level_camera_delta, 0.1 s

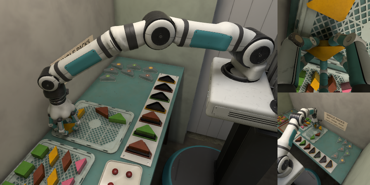R -312 628 551, 0 100 0, 64 0 -77, 41, tips 0 -28 147, 28 -9 146, 17 23 147, -17 24 147, -28 -9 147. Base. Camera 662, 0 62 78, 100 0 0

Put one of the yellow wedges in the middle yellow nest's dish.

R501479500500500500485t500504499i498501499m496496498r502496498l505501498 B500500500
